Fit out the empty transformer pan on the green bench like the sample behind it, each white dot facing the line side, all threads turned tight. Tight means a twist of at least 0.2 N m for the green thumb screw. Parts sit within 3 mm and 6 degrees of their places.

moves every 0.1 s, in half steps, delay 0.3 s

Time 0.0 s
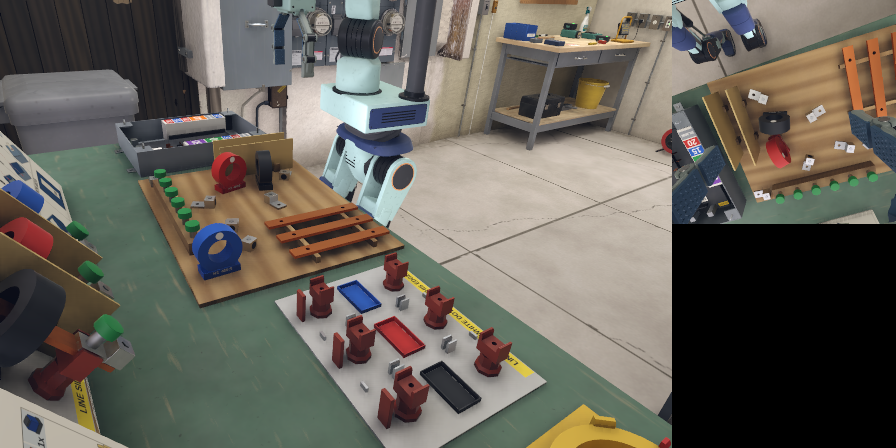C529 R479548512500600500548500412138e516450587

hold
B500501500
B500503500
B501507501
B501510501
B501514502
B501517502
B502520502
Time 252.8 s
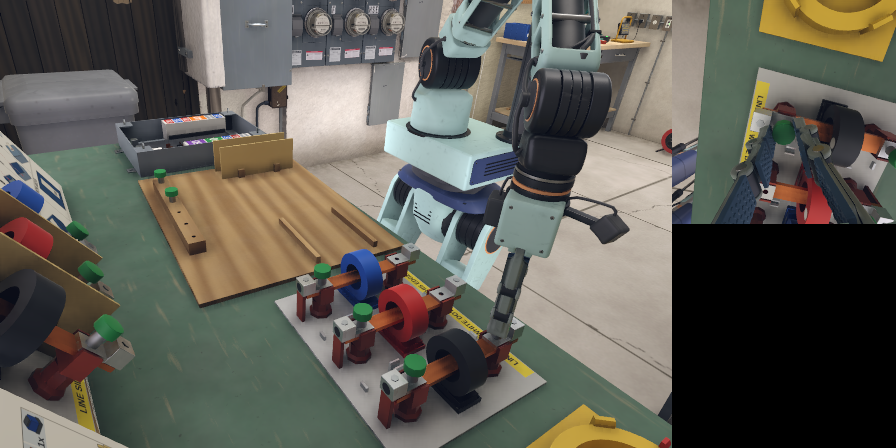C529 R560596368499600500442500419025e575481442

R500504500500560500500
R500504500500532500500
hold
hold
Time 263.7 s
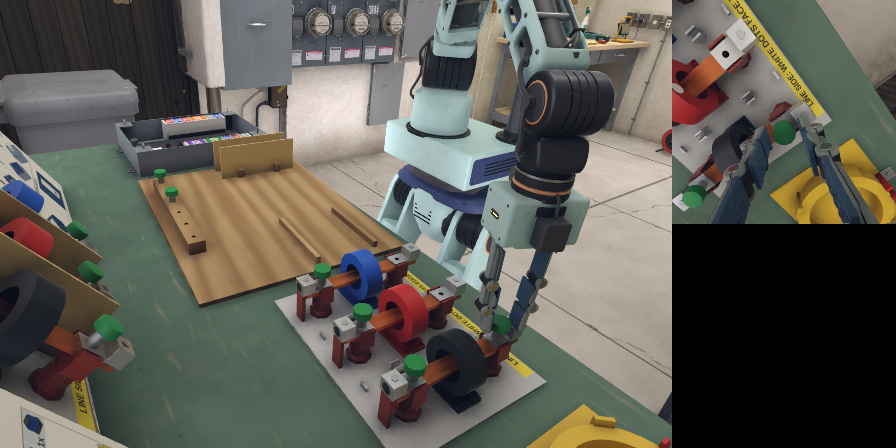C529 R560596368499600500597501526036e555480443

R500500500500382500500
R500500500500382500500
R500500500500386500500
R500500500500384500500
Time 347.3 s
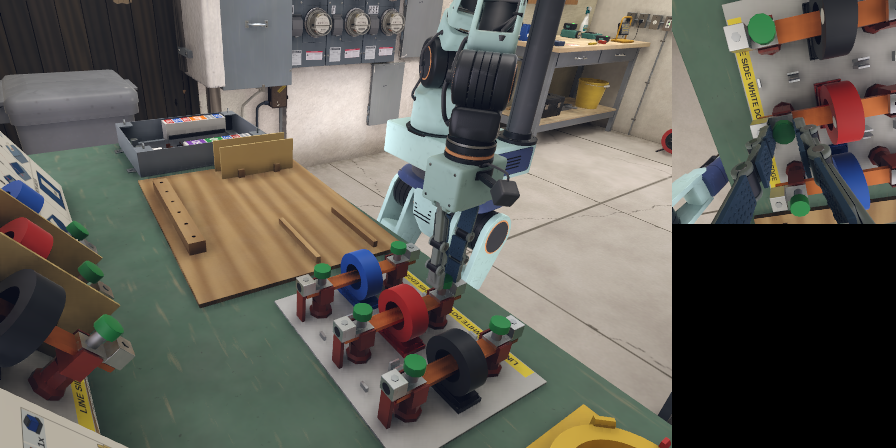C529 R546595392500600500412500452025e569468455

R499500498500530500500
hold
hold
R499500498500500500511
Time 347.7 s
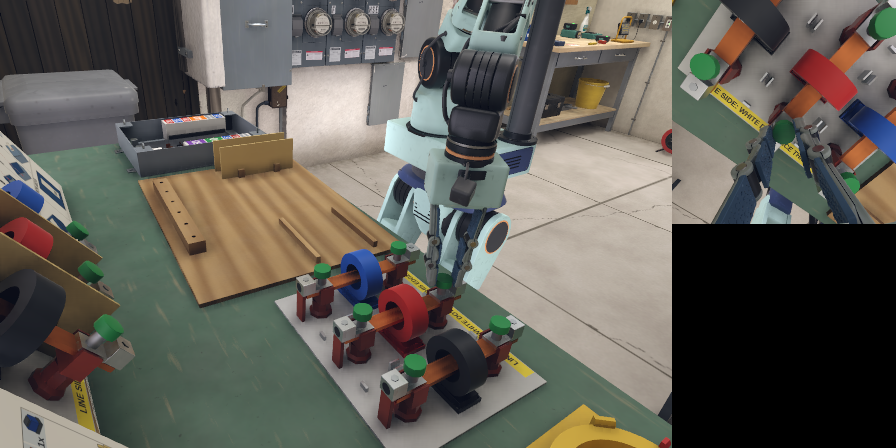C529 R546595392499600500400499507025e575469454

hold
hold
hold
R501500502500492500500
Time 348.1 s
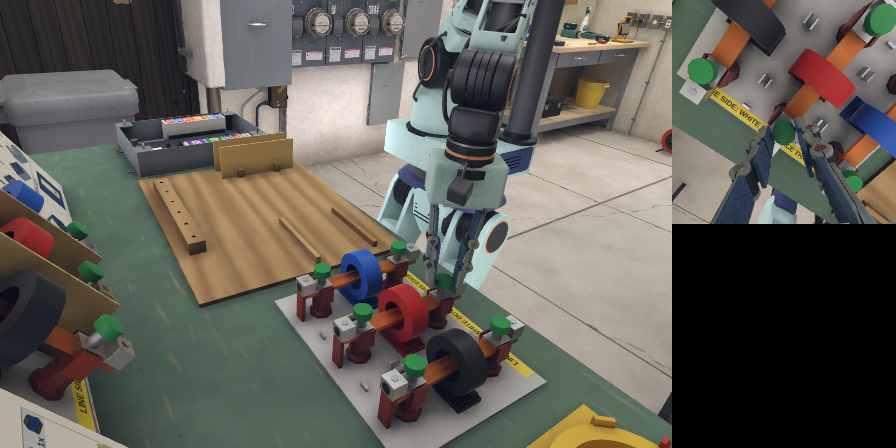C529 R546595391499600500400499509033e575469454

R501500502500464500500
R500500500500432500500
R500500500500404500500
R500500500500390500500
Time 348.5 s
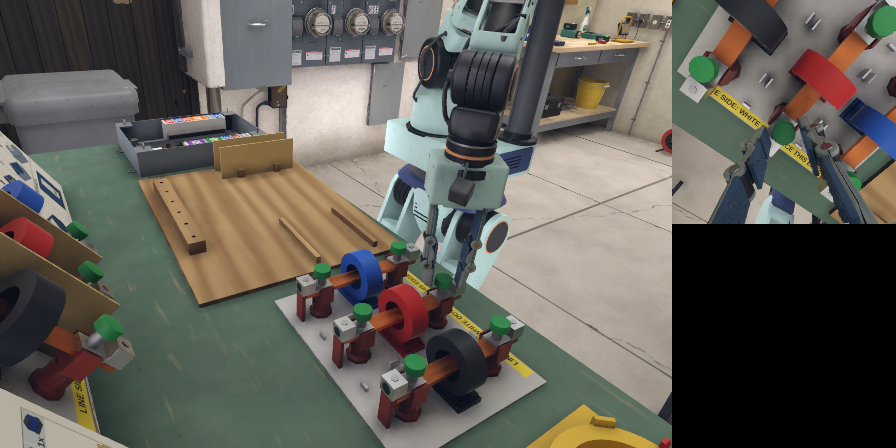C529 R546595392499600500400499503036e575469454

R500500500500384500500
R500500500500384500500
R500500500500384500500
R500500500500384500500
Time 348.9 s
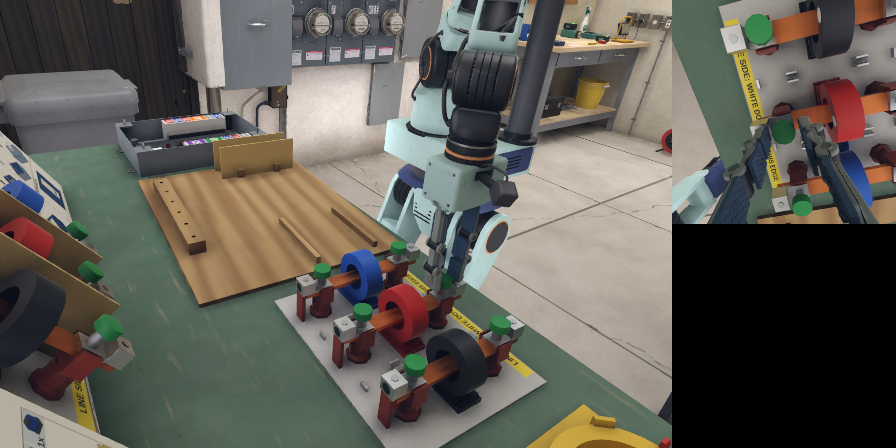C529 R546595392499600500423500436036e569468455

R500500500500386500500
R500500500500384500500
R500500500500382500500
R500500500500386500500
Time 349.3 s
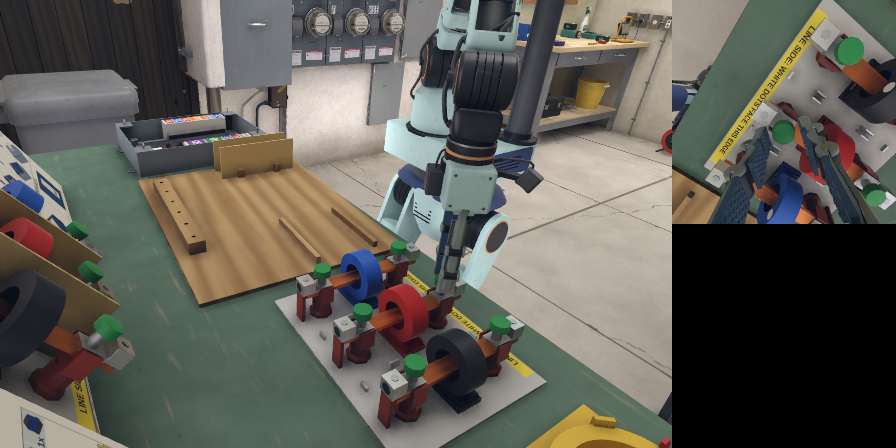C529 R546595392499600500499500400036e562467456

R500500500500384500500
R498502501500384500500
R498502501500384500500
R501500502502384499500
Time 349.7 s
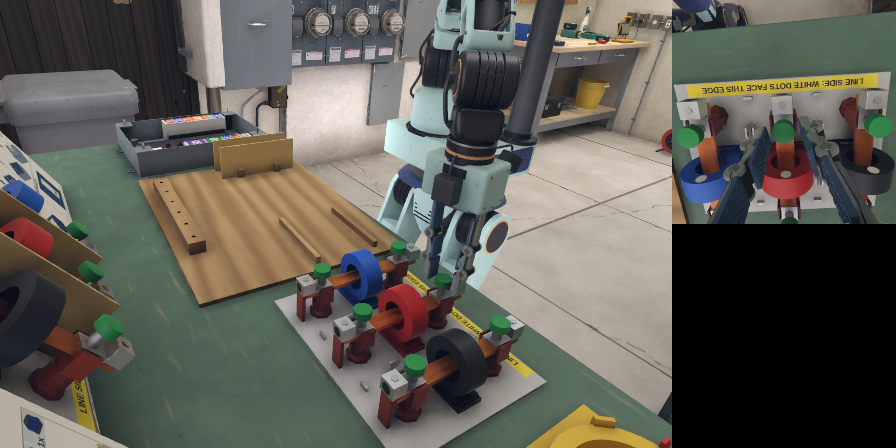C529 R546595392499600500576500435036e555467457

R501500502500384500500
R500500500500384500500
R500500500500384500500
R501500497500384500500
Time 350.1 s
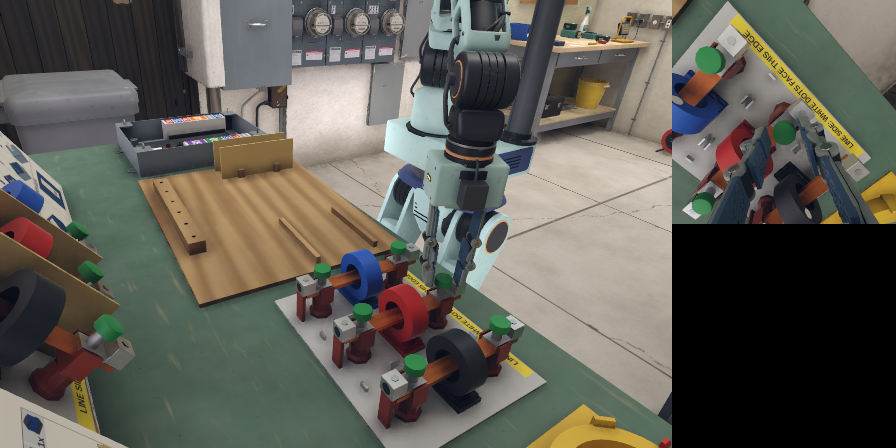C529 R546596392500600501599500515036e547468458

R500500500500384500500
R500500500500384500500
R500500500500384500500
R500500500500384500500
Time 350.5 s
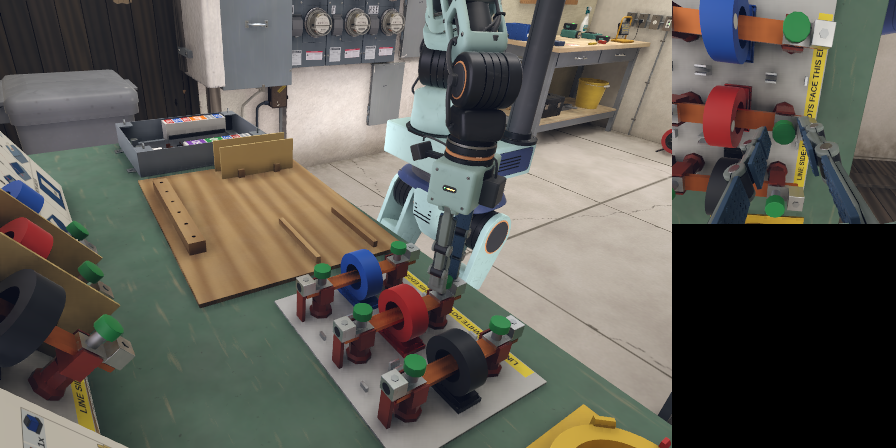C529 R546596392500600500551500586036e540469459

R500500500500384500500
R500500500500384500500
R500500500500384500500
R500500500500384500500
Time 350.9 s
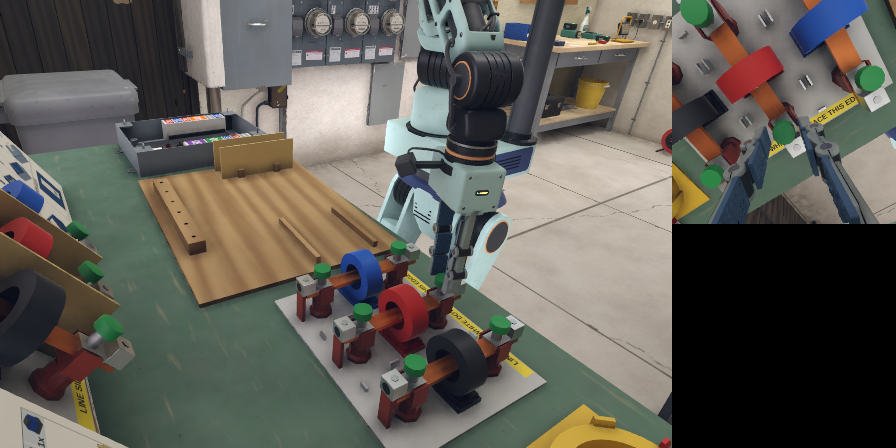C529 R546596392500600501468499595036e532472460

R500502500500384500500
R500502500500390500500
R500500500500414500500
R500500500500442500464
